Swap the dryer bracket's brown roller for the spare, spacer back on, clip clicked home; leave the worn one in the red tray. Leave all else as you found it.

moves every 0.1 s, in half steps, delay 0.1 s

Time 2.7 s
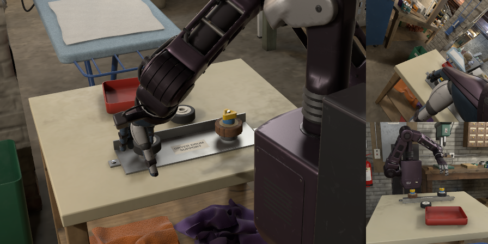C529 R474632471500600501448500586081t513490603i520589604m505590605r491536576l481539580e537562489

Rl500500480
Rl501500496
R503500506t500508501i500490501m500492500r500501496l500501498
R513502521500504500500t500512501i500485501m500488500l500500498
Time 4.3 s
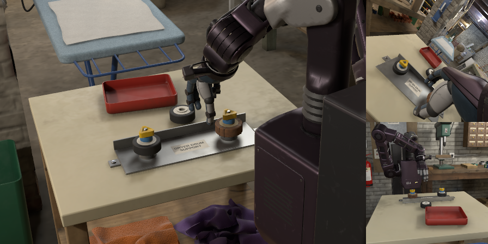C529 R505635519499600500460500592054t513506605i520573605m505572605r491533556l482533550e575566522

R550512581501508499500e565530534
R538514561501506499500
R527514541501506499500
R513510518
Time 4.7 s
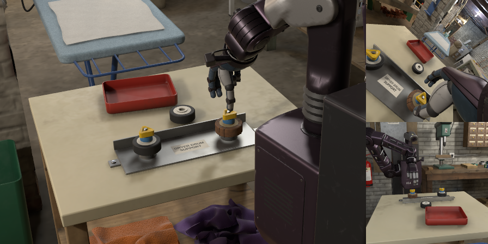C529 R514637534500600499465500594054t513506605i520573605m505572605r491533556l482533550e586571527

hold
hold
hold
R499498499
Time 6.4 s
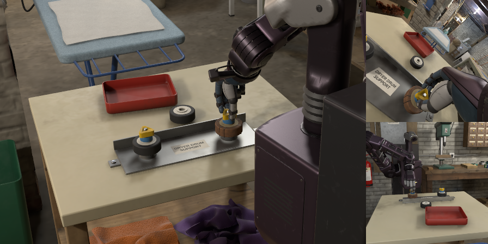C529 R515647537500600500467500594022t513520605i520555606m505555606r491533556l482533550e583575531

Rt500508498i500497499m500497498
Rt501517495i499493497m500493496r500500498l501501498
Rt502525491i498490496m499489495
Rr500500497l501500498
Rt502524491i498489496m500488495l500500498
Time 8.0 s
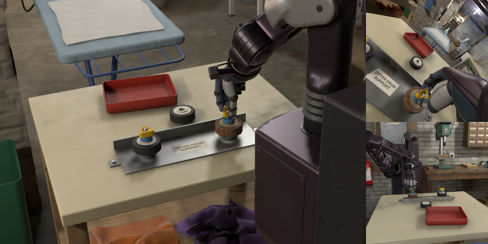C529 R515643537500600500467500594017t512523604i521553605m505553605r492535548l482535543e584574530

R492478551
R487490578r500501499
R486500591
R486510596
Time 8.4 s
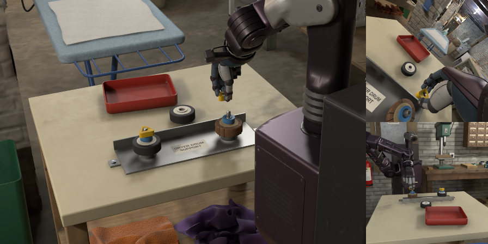C529 R513641551500600499467501594017t512524604i521553605m505553605r492536547l482535542e586577533

R486518596e493532527
R484530592e490546535
R486542585e489556540
R489556568e492564540
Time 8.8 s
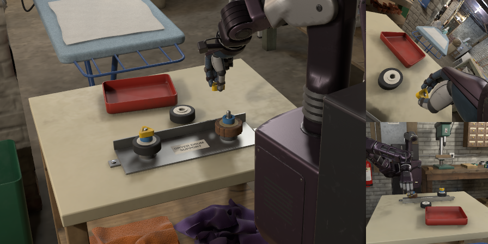C529 R511645567501600499467501594017t512524604i521553605m505553605r492536547l482535542e585583538

R493564547e493562535
R494560523t504522492
R499544507
R499528499
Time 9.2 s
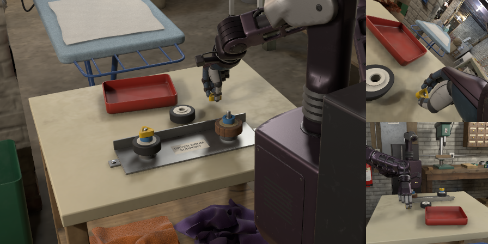C529 R510658576500600500467501594017t513524604i521553605m505553605r492536547l482535542e583595545

R500514497
R500506497
hold
hold
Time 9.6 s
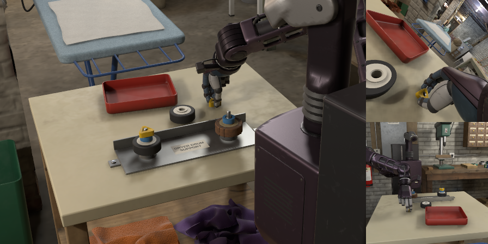C529 R510660576500600500467500594017t513524604i521553605m505553605r492536547l482535542e583596546

Rt500516495i499494498m500495498
Rt496487500i500505500m501505499
Rt496485499
R499500499t497485500i498505500m501505499
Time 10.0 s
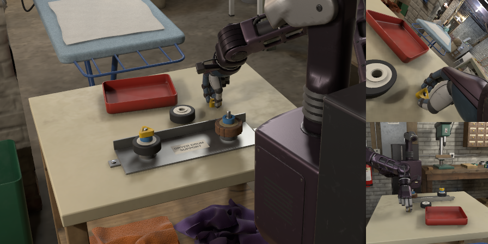C529 R510660576500600500467500594028t511516604i521556605m506557604r492536547l482535542e583596546

Rt499493499i498505499m500506500
Rt500502500i499506500m500504501
Rt500505500i500508500m499501501
Rt500504501i500508501m498500501
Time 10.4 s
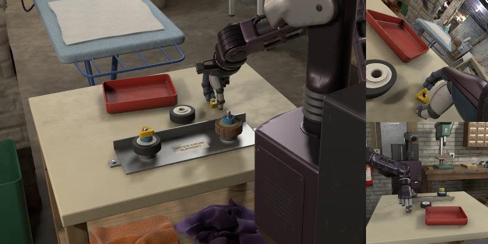C529 R510660576500600500467500594038t510512603i519563605m506562605r492536547l482535542e583596546

Rm497499501
Rm497499501
Rt500501500m497499500
hold
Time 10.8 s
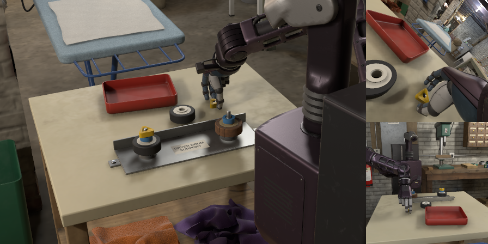C529 R510660576500600500467500594038t510514604i519569605m502560606r492536547l482535542e583596546

Rm500501500
Rm503502500
hold
R499500496m503502500
Rm503501500
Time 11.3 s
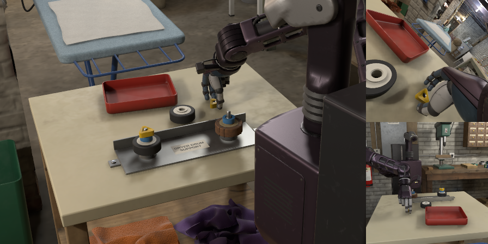C529 R510660576500600500467500594038t510514604i519569605m504562605r492536547l482535542e583596546

R499498496m502501500
Ri499500500m500499500
Rm497499500
hold
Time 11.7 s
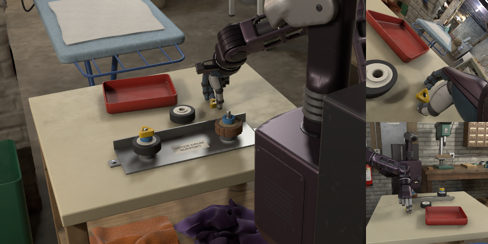C529 R510660576500600500467500594039t510514604i518569605m505562605r492536547l482535542e583596546

R500490497t503499500i502497500m500504500r500498508l501497508
R500474497
R500454492
R501436479i500499500l500500501
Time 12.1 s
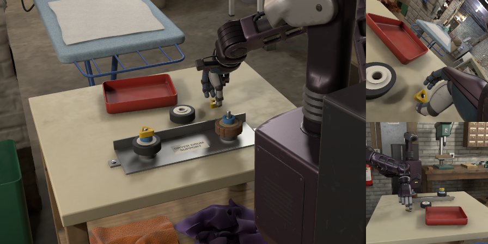C529 R510655575500600500467500594040t512513604i520566605m505565605r492534555l482532550e583594545

R504430459r500500501e514460477
R508436435e517456475
R511452418500500500500e517460475
R513464408e514464475
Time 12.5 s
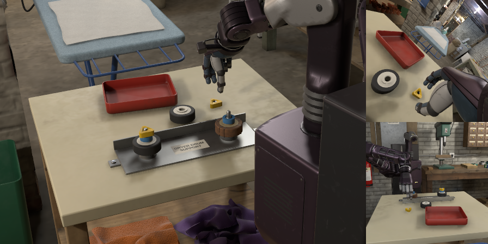C529 R511643564500600500467500594040t513513604i520566605m505566605r492534555l482533550e587586540

R513476405e506450463
R511486401l500500501e499450462
R513498402e493452462
R513510408e487456462
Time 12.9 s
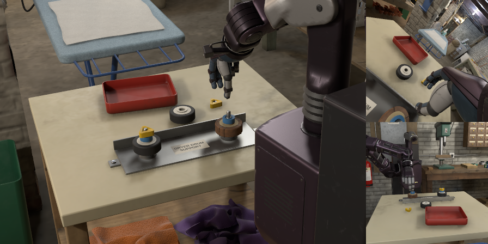C529 R514640545500600501467499594040t513513604i520566605m505566605r492534556l482532550e587577533

R510524431e482468473
R504536462
R500536489
hold
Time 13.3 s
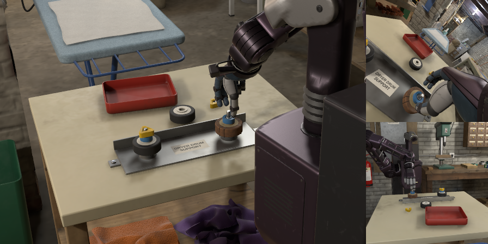C529 R516646536500600500467500594040t513513604i520566605m505566605r492534556l482532550e584574531

R499506499
hold
hold
R499510499t500505500i500495500m500495500
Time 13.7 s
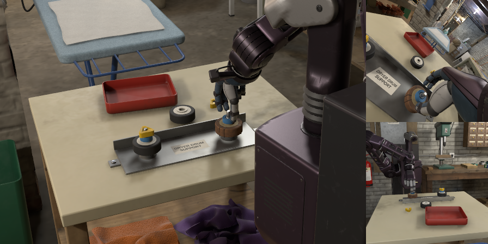C529 R516647536500600500467500594040t513513604i520566605m505566605r492534556l482532550e583574531

R499518499
R499516499i500495500m500495500
Rt500504500i500495500m500495500
Ri500495500m500495500
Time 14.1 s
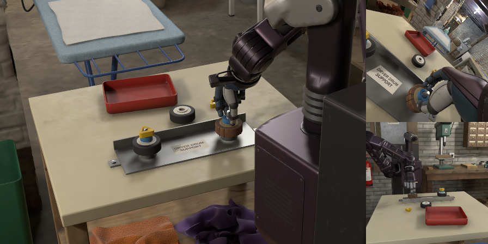C529 R515649537500600500467500594028t513518604i520559605m505559605r492534556l482532550e582575532

Rt500503500i500495500m500495500
Rt500503500i500495500m500495500
Rt500504500i500495500m500495500
Rt500499500i500494500m500501500
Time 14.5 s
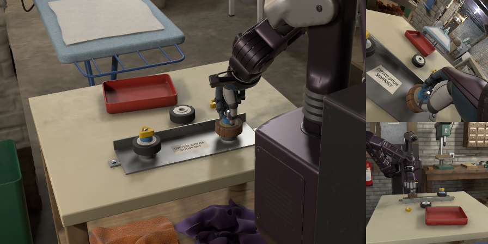C529 R515649536500600500467500594021t513520605i520554606m505554606r492534556l482532550e582575532

Rt500504499i500498499m500498499l500500499
Rt501510498i499497498m500496498r500500498l500500498
Rt501511497m500495498l501500498
Rt501510498r500500497l501500498
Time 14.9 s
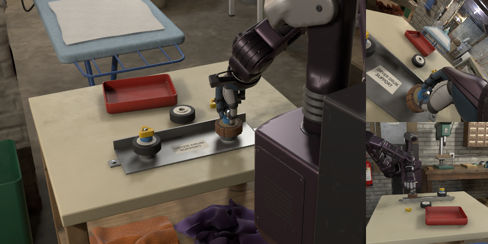C529 R515649536500600500467500594020t513521604i520553605m505554605r492534554l482533549e582575532

Ri499495499m500495498l501500498
Rr500500498
R499496499t500510498r500500498l500500498
R499488499
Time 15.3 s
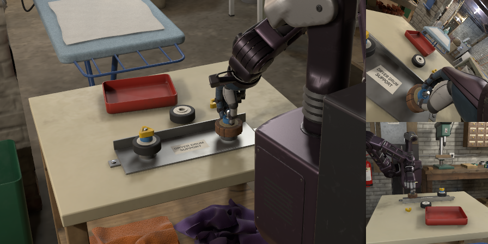C529 R515649536500600500467500594020t513521604i520553605m505554605r492534552l483533547e582575532

R499474499r500500498l500500498
R499458499t501511497m499494498r500500498
R506458520r500500498l500501498
R518470558m500494498
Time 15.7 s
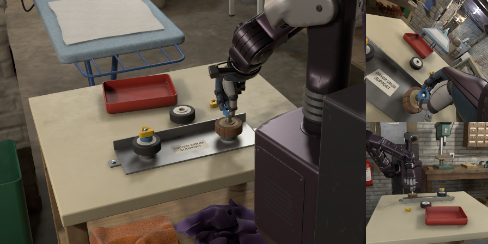C529 R516642538500600500467500594019t513522604i520553605m505554605r492533549l482533544e586574530

R531488593i499494498r499501499e558530516
R535506606t501512497l500501499
R534522605t501513497m500493498r500501499
R533538598r500501499e540566534
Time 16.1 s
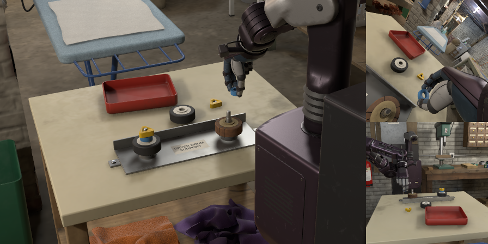C529 R522642555500600499467501594019t513522604i520553605m505554605r491534548l482534543e594579533

R528554585r500501499l500501500e533576538
R521570561m499493497r500501499e521578538
R511568534
R503554511
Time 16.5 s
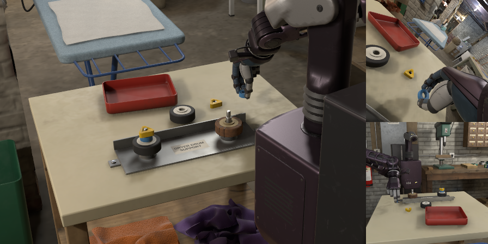C529 R527655571500600499467501594019t513522604i520553605m505554605r492535547l482535543e601595541

R499532501
R497516497
R500508497e501512504
Re503510503
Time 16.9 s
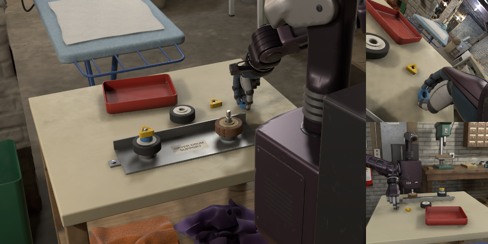C529 R527660571500600500467500594019t513522604i520553605m505554605r492535547l482535543e601598543

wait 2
Rt501510498i500496499m500495498r500501500
R499498499t500503500i500499500m500498500r500501500
Rt500499500i500501500m500501500r500499500
R499494499t500497500i500503500m500503500r500499500
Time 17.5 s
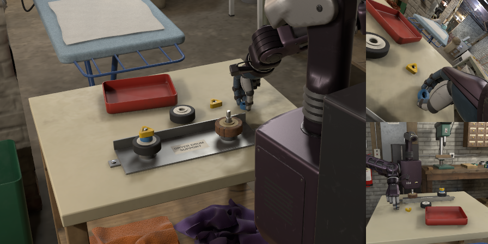C529 R527660571500600500467500594021t513520605i520554605m505554606r492536547l482535543e601598543

R499482499t500496500i500505500m500505500
R499466496t500484500i500518500m500518500r500499503l500498502
R497444489t500480500i500524500m500524500l500499502
R493430479r500499506l500499505
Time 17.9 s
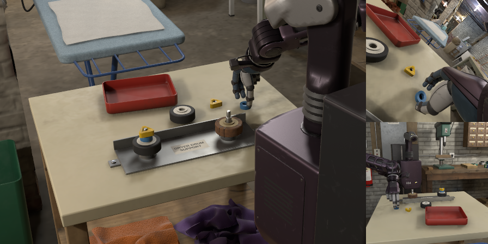C529 R527654571500600500467500594052t513506605i520571606m505571606r492534549l482534545e602596542

R484424459m500509499
R479430439e486450477
R473446422r500500502l501499502e475436469
R470462414e466434466
